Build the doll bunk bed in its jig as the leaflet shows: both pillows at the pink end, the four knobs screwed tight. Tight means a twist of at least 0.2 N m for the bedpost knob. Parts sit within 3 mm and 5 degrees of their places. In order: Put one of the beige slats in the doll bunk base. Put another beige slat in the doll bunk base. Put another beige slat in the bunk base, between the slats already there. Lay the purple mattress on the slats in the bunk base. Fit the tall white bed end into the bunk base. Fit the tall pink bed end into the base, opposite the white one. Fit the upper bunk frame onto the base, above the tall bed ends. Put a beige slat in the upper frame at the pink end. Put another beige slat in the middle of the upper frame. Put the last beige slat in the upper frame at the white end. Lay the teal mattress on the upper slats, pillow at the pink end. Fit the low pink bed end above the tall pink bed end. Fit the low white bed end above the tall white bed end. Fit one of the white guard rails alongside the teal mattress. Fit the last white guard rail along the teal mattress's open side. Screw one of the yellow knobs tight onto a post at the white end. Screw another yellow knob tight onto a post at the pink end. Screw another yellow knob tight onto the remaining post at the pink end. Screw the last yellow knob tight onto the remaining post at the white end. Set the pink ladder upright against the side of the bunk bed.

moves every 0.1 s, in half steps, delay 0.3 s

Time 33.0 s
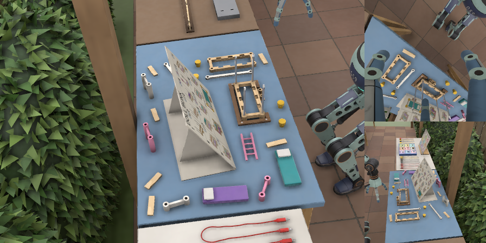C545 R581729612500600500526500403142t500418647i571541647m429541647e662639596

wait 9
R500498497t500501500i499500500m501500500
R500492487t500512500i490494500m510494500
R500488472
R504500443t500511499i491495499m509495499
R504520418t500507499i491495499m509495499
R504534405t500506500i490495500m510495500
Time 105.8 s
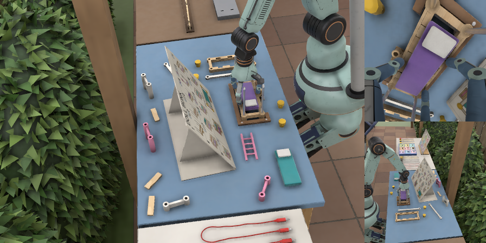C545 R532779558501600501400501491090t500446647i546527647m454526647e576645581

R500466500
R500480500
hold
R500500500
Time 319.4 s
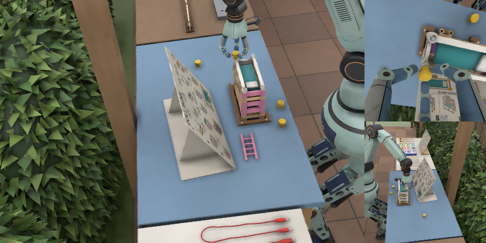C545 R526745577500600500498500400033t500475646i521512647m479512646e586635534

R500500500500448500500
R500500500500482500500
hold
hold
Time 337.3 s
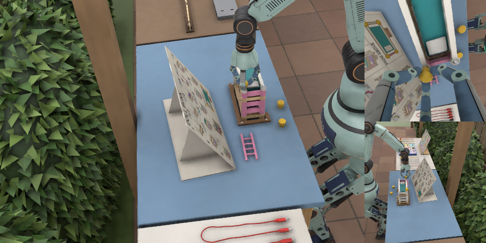C545 R530745532500600500566500425020t500483646i517509646m484511646e599630521

R500506497498614501500
R500506497500614500500
R500506497499614498500
R500506497499612498500
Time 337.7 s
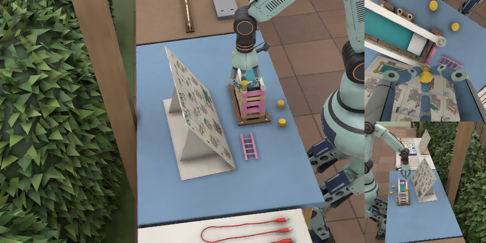C545 R530745532500600500479500402021t500483646i517509646m484510646e599630521

R500506497500610500500
R499506498500612500500
R499506498498612501500
R498506497498612501500
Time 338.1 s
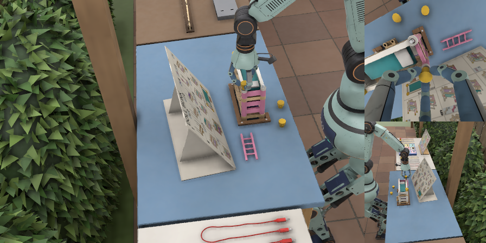C545 R530745532500600500413500450021t500483646i516509646m484510646e599630521

R498506497498612501500
R499506498499614498500
R499506498499612498500
R497506500498612501500
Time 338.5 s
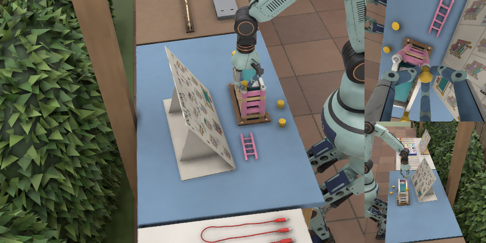C545 R530745531500600500405500530021t500483646i516509646m483510646e599630521

R497506500498610501500
R499506498500612500500
R497506500500612500500
R497506500500614500500
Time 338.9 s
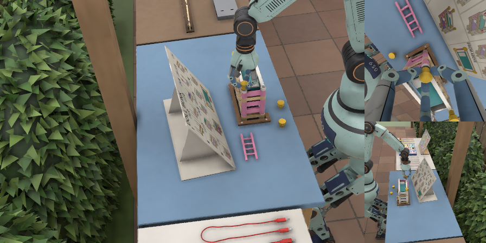C545 R530745531500600500458500591021t500483646i516510646m483510646e599630521

R497506500498612501500
R498506501498610501500
R498506501500612500500
R498506501499610498500
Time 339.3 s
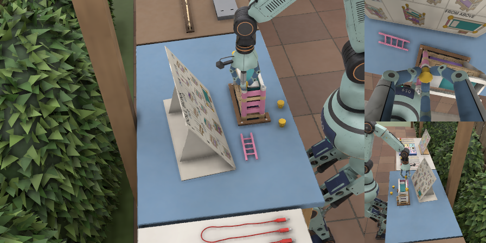C545 R530745531500600500539500592021t500483646i516510646m483510646e599630521

R500506500498600501500
R500506500500582500500
R500506500500550500500
hold
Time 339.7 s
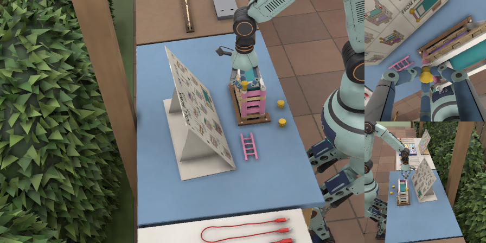C545 R529745531500600500590500544021t500484646i516510646m483510646e598630521

hold
hold
R499506498500494500500t500504498i493498498m507497497
R499506498500486500500t500499500i499500500m501500500
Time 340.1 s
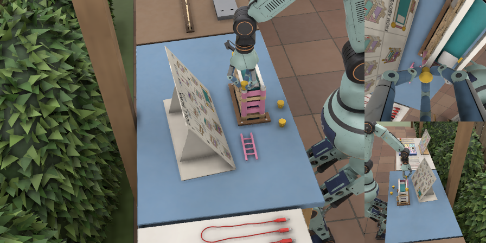C545 R529745532500600500600500506021t500483646i516510646m484510646e599630521

R499504498500466500500t500498500i502501500m498501500
R500502497500442500500t500496500i504501500m497502500
R502500499500414500500
R500498500500394500500
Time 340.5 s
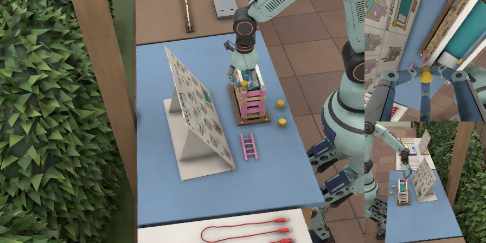C545 R529745532500600500599500514023t500483646i517511646m483511646e598630521

R500496500502386499500t500497500
R500496500502382499500
R501498502500382500500t500497501m499500501
R501500502500384500500
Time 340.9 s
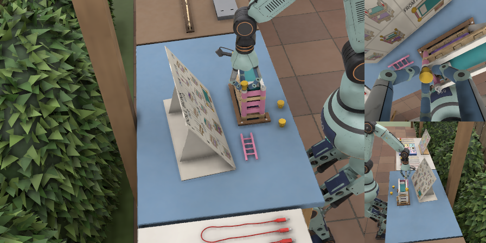C545 R529745531500600500569500572029t500479646i520512646m480512646e599630521

R500500500500386500500
R500500500500386500500i501501500
R500500500500384500500
R500500500500384500500
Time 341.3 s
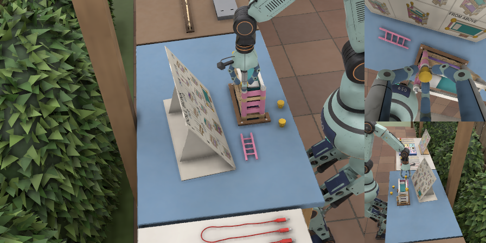C545 R530745531500600500488500599032t500476646i521512646m479513647e599630521

R500500500500382500500
R500500500500382500500
R500500500502382499500
R500500500502384499500
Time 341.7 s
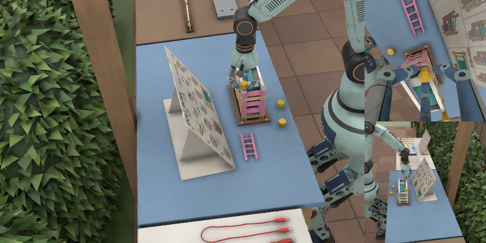C545 R530745531500600500424500565033t500476647i521512646m479513647e599630521

R499502498500382500500
R500502500500384500500
R500500500501384502500
R500500500501384502500
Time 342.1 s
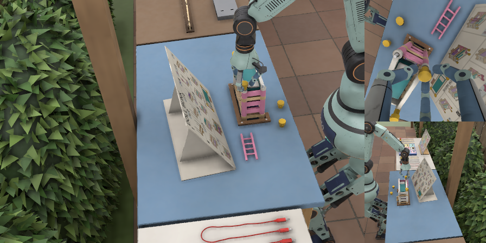C545 R530745531500600500404500472033t500476647i521512646m479513647e599630521

R502500499502384499500
R502500499502384499500
R500500500500384500500
R501500502500382500500
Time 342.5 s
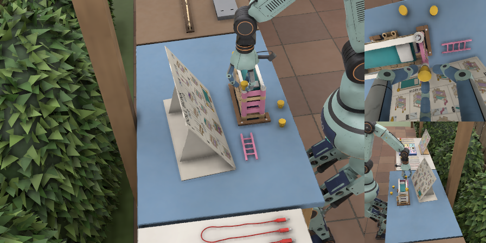C545 R530745531500600500460500408033t500476647i521512646m479513647e599630521

R501500502500382500500
R500500500501388502500
R500500500501396502500
R500500500502414499500
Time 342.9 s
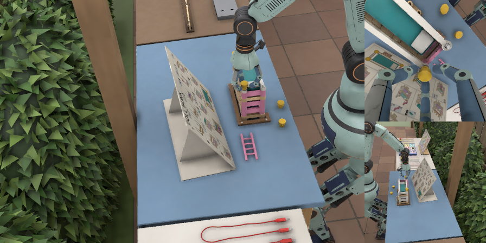C545 R530745531500600500535500406033t500476647i521512646m479513647e599630521

R500500500502448499500
hold
hold
hold
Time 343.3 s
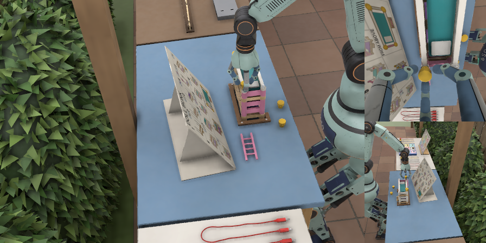C545 R530745531500600500592500461033t500476647i521512646m479513647e599630521

R500500500500502500500t500505500i497498500m505497500
R500500500500504500500
R500500500500504500500t500505500i497498501m505497500
R500500500498506501500i496498501m505497500
